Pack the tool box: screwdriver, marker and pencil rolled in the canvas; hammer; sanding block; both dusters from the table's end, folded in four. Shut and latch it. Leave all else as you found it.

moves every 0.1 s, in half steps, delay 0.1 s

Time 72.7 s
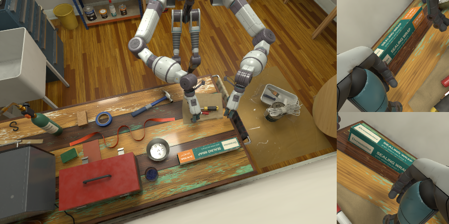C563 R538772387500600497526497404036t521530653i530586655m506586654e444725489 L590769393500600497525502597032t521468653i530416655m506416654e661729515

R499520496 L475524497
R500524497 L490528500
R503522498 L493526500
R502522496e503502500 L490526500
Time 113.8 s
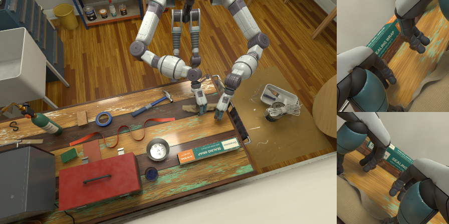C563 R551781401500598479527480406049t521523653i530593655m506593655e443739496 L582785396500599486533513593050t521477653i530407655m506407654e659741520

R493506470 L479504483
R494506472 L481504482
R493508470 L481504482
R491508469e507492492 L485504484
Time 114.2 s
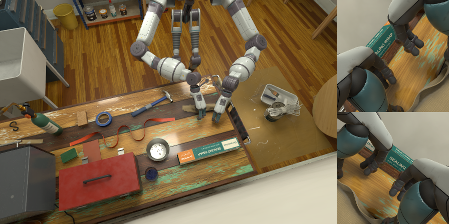C563 R550783395500598480527480406049t521523653i530593655m506593655e445739495 L578786392500599486533513593050t521477653i530407655m506407654e654742516

R491510469 L485504484
R493510470 L485502484
R495506484 L490502490
R498500494
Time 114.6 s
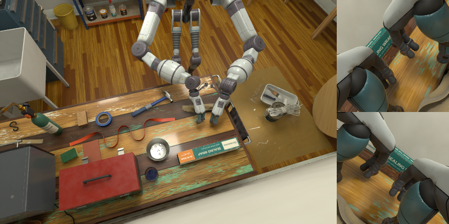C563 R548785388500598480527480406049t521523653i530593655m506593655e447738494 L575786388500599486533513593050t521477653i530407655m506407654e650742514

hold
hold
hold
hold
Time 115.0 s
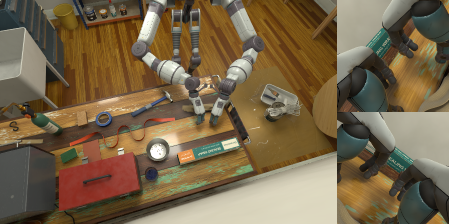C563 R548785388500598479527480406049t521523653i530593655m506593655e447738494 L575786388500599486533513593050t521477653i530407655m506407654e650742514

R499502498 L500502497
R499502498
R500502500
hold
hold
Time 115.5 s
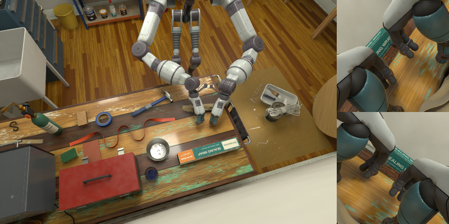C563 R548785388500598479527480406049t521523653i530593655m506593655e447738494 L575787388500599486533513593050t521477653i530407655m506407654e650742514

hold
R500476500 L500476500
R500452500 L500452500e510476493
R500438500 L500440500e510470490
R496442505t500499500m500501500 L498446504t500502500i500499500m500499500e508476494
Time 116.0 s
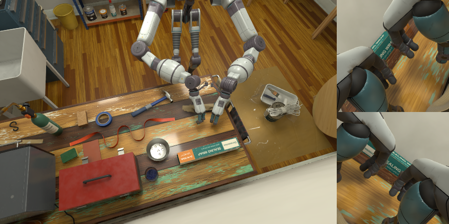C563 R548777388501598479527480406049t521523653i530593655m506593655e446735492 L575778388500599486533513593050t521477653i530407655m506407654e652738512

R477452525493500498500t500496500i499504500m500504500 L497460515498494501500t500505500i500495500m500495500
R455458550489500496500t500492500i499508500m500508500 L492472529497488502500t500508500i500492500m500492500
R445464563488500494500t500490500i500510500m500510500e413502541 L488482540497484502500t500510500i500490500m500490500
R445460563485500494500t500489500i500511500m500510500e413494544 L488478540497484502500t500508500i500492500m500492500
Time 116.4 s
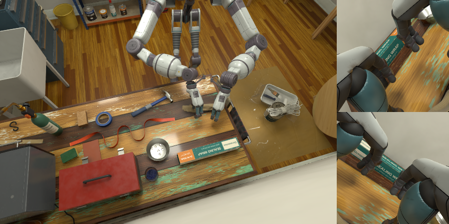C563 R540767396503596472526472408064t521516653i530601655m506601655e433734498 L573771393500599484526516595065t521485653i530399655m506399654e654738514

R446462564485500494500t500489500i500510500m500510500 L490482540500486503500t500505500
R447462563488498494500t500490500i500509500m500509500 L491482537498486501500
R447466563488498494500 L489484539497484502500
R446462561487500493500 L489482539497484502500
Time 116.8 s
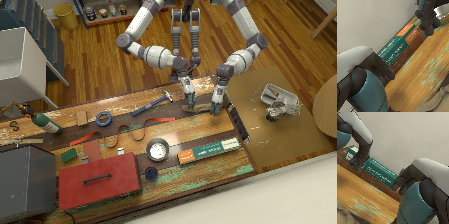C563 R529758410508592461525461412088t521504654i530612655m505612655e416733509 L571767402500598482514518597075t521489653i530395655m506394654e657741517

R445464563488500494500e427488559 L489482539498486501500e506502505
R445462563486498495500e428480560 L488480537498486501500
R445462563486498495500e427478566 L489482539498484501500
R446464561487500493500e434480568 L490484536498486501500
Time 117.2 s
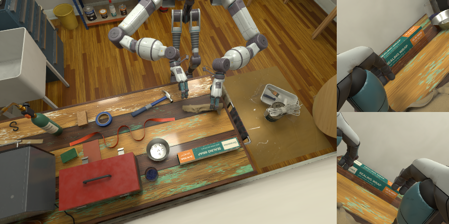C563 R517749423512587452524450417090t521502653i530613655m505613655e400730523 L569763410500598480503520598075t521489653i530395655m506394654e658742519

R446464561487500493500e436478571 L493490520498492501500
R451468558488498494500e441472568 L498498507
R468480534493500498500
R490494510
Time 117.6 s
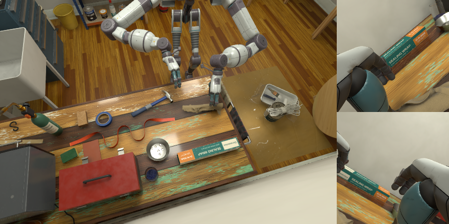C563 R507742434515582444522442421090t521502653i530613655m505613655e389725536 L568762413500598479499521598075t521489653i530395655m506394654e658743519

hold
hold
R500500500
hold
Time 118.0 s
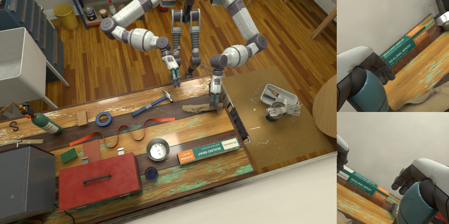C563 R507742434515582445522443421090t521502653i530613655m505613655e389725536 L568762413500598479499521598075t521489653i530395655m506394654e658743519

R498498501 L498498501
R498498501 L498498501
hold
hold
L501500502
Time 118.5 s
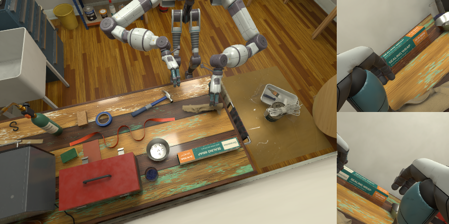C563 R507742434515582445522443421090t521502653i530613655m505613655e389725536 L568762413500598479499521598075t521489653i530395655m506394654e657743519

hold
L501500502
B501499500
L501500502
L504502502 B501498500
L505500504
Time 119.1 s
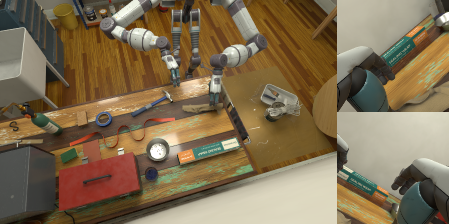C563 R506742434515582445522443421090t521502653i530613655m505613655e388725536 L568762413500598479499521598075t521489653i530395655m506394654e658743519

L505500504 B502498500
L504500505 B502497500
L505502504 B502497500
L505500504 B503497500
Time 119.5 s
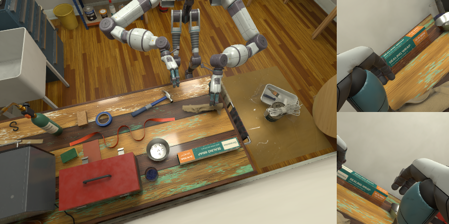C563 R505742433515582445522443421090t521502653i530613655m505613655e387725535 L568762413500598479499521598075t521489653i530395655m506394654e658743519

L506498508 B503497500
L508500507 B503496500
L508502507 B503496500
L506500508 B503495500
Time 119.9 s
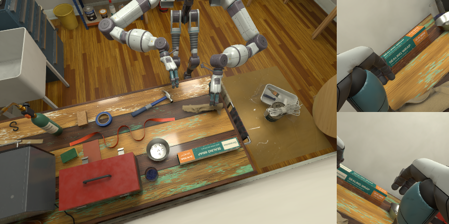C563 R504742432515582445522443421090t521502653i530613655m505613655e386725533 L568762413500598479499521598075t521489653i530395655m506394654e658743519

L506500508 B503495500
L509500508 B504495500
L512500509 B504495500
L512500509 B505494500
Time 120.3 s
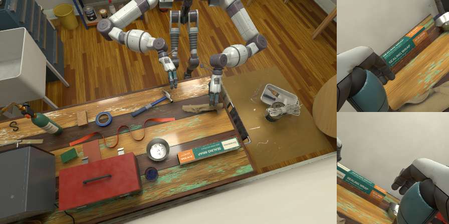C563 R502742430515582445522443421090t521502653i530613655m505613655e384725532 L568762414500598479499521598075t521489653i530395655m506394654e658743519

L510500510 B505494500
L510500510 B505494500
L511500511 B505494500
L514500512 B505493500
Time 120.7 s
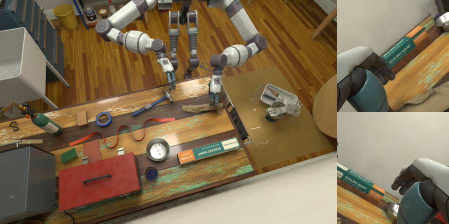C563 R499742427515582445522443421090t521502653i530613655m505613655e381725529 L568762413500598479499521598075t521489653i530395655m506394654e658743519

L514500512 B505493500
L513500513 B505492500
L513500513 B506492500
L514500512 B506492500
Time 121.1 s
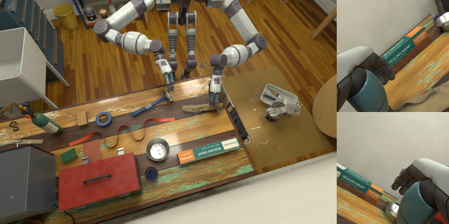C563 R496742425515582445522443421090t521502653i530613655m505613655e378725527 L568762414500598479499521598075t521489653i530395655m506394654e657743519

L517500512e517490512 B507492500
L517500515 B507491501
L517500515 B507491501
L515500513 B507491500
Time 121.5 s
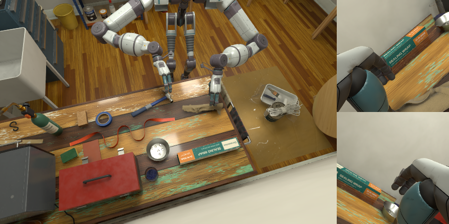C563 R493742421515582445522443421090t521502653i530613655m505613655e375725523 L568762413500598479499521598075t521489653i530395655m506394654e658742520

L517500515 B507491499
L518502517 B507491500
L518502517 B507490500
L518498517 B508490500
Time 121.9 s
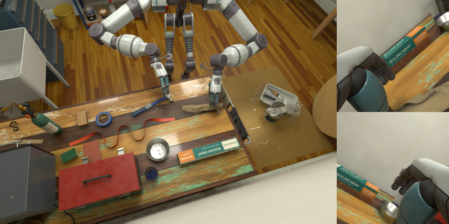C563 R489742418515582445522443421090t521502653i530613655m505613655e371725520 L568762413500598479499521598075t521489653i530395655m506394654e658741520

L518500517 B508490500
L518500517 B508489500
L519500518 B508489500
L522500519 B508489500
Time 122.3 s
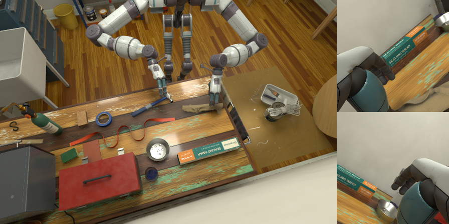C563 R485742414515582445522443421090t521502653i530613655m505613655e366725516 L568762413500598479499521598075t521489653i530395655m506394654e657740520

L522500519 B508489501
L520500520 B509489500
L522500519e521486521 B509488500
L522502519 B509488500
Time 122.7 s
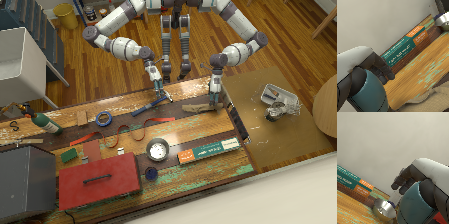C563 R480742410515582445522443421090t521502653i530613655m505613655e362725512 L568762413500598479499521598075t521489653i530395655m506394654e657739521

L520500520 B509488500
L520500523 B509488500
L524500522 B509488500
L523500520 B510488500
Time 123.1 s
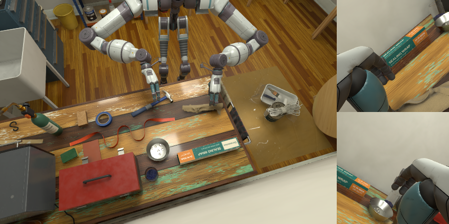C563 R475742406515582445522443421090t521502653i530613655m505613655e357725507 L568762414500598479499521598075t521489653i530395655m506394654e657736523

L523500520 B510487500
L523500520 B510487501
L523500520 B510487501
L524500522 B510487500
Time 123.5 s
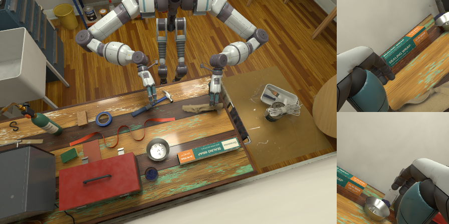C563 R470742401515582445522443421090t521502653i530613655m505613655e352725502 L568762413500598479499521598075t521489653i530395655m506394654e656734524

L525500523 B510487500
L523500523 B510487500
L524500522 B510486500
L524500522 B510486500
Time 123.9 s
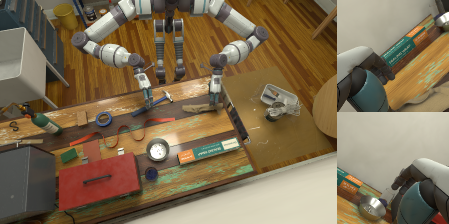C563 R465742396515582445522443421090t521502653i530613655m505613655e346725497 L568762413500598479499521598075t521489653i530395655m506394654e655730526

L524500522 B510486500
L525500523e520472533 B511487500
L525500523 B511487500
L525500523 B511486500
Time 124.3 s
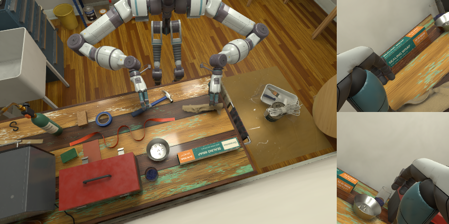C563 R459742391515582445522443421090t521502653i530613655m505613655e341724492 L568761413500598479499521598075t521489653i530395655m506394654e654725528

L525502523 B510486500
L524500525 B510486500
L525498523 B511486500
L527498522 B511486500
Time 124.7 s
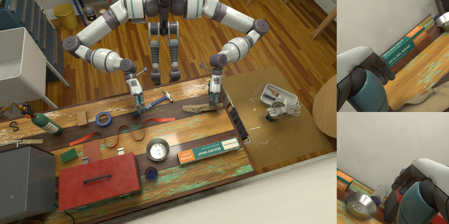C563 R454742386515582445522443421090t521502653i530613655m505613655e335725487 L568762413500598479499521598075t521489653i530395655m506394654e651720531

L527500522 B511486500
L525502523 B511486500
L524500525 B511485500
L524500525 B510485500
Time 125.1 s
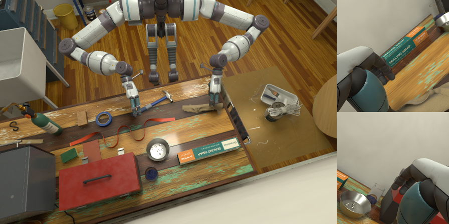C563 R448742380515582445522443421090t521502653i530613655m505613655e329725482 L567762413500598479499521598075t521489653i530395655m506394654e649713534

L525500523 B510486501
L527500525 B511486501
L528500524 B511486500
L525500523 B511486500
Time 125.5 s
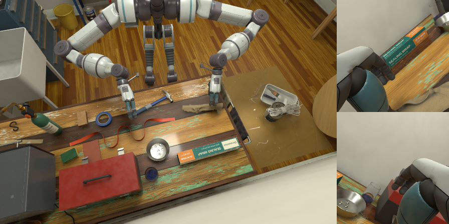C563 R442742375515582445522443421090t521502653i530613655m505613655e324725477 L568762413500598479499521598075t521489653i530395655m506394654e645704537

L525500523 B511486500
L525500523 B511486500
L525500523 B511486500
L525500523 B511486500
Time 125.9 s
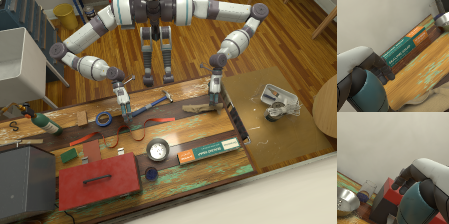C563 R437742370515582445522443421090t521502653i530613655m505613655e318725471 L567762413500598479499521598075t521489653i530395655m506394654e641695538

L525500523 B510486500
L525500523 B510486500
L524500525 B510486500
L525500523 B511486500
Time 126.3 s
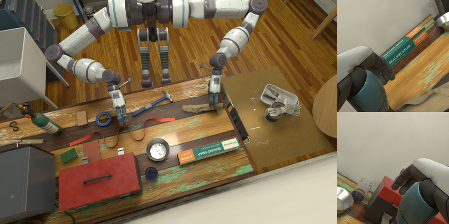C563 R431742365515582445522443421090t521502653i530613655m505613655e312725466 L567762413500598479499521598075t521489653i530395655m506394654e635686540

L524500522 B511486500
L524500522 B510487500
L524500522 B510487500
L525500523 B510487500
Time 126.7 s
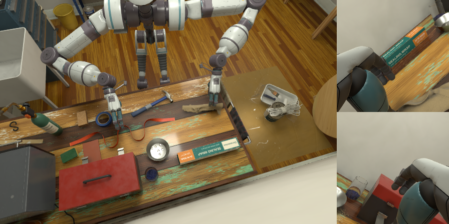C563 R425742360515582445522443421090t521502653i530613655m505613655e307725461 L567762413500598479499521598075t521489653i530395655m506394654e628676541

L525500523 B510487500
L524500522 B510487500
L523500520 B510487501
L523500520 B510487501
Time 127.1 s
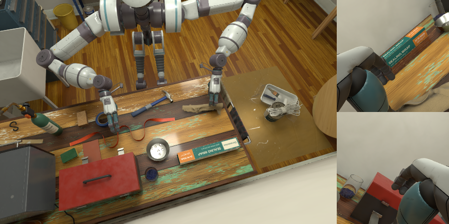C563 R420742355515582445522443421090t521502653i530613655m505613655e301725456 L567762413500598479499521598075t521489653i530395655m506394654e621668541

L523500523 B510487500
L523500523 B509487500
L521500521 B509488500
L522498519 B509488500
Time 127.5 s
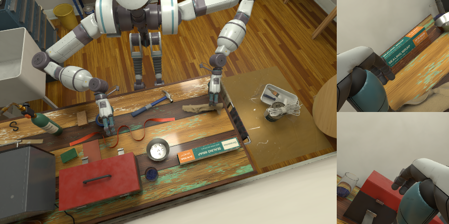C563 R415742350515582445522443421090t521502653i530613655m505613655e296725452 L567762413500598479499521598075t521489653i530395655m506394654e614662542

L523500520 B509488500
L522500519 B509488500
L522500519 B509488500
L520500520 B509489500
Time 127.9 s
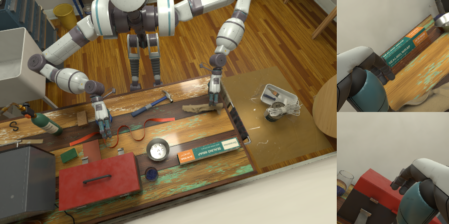C563 R410742346515582445522443421090t521502653i530613655m505613655e291725447 L567762413500598479499521598075t521489653i530395655m506394654e607657541

L520500520 B509489500
L522500519 B508489500
L519500518 B508489500
L519500518 B508489500
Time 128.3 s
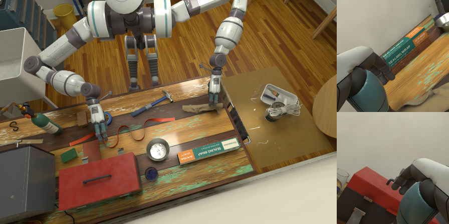C563 R406742342515582445522443421090t521502653i530613655m505613655e287725443 L567762413500598479498521598075t521489653i530395655m506394654e601653541

L518500517 B508490500
L518500517 B508490500
L518500517 B508490500
L518502517 B507490500
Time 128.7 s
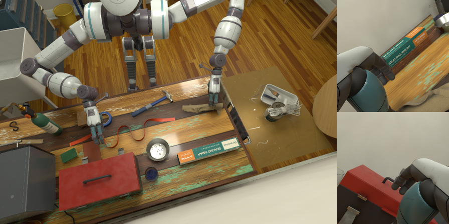C563 R402742338515582445522443421090t521502653i530613655m505613655e283725439 L567762413500598479499521598075t521489653i530395655m506394654e595650541

L517500515 B507491500
L518500517 B507491500
L517500515 B507491501
L515500513 B506491501
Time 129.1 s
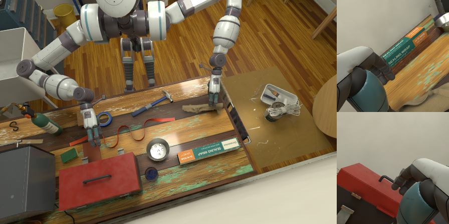C563 R398742335515582445522443421090t521502653i530613655m505613655e279725436 L567762413500598479498521598075t521489653i530395655m506394654e589648541

L515500513 B506492500
L514500515 B506492499
L515500513 B506492500
L514500512 B506493500
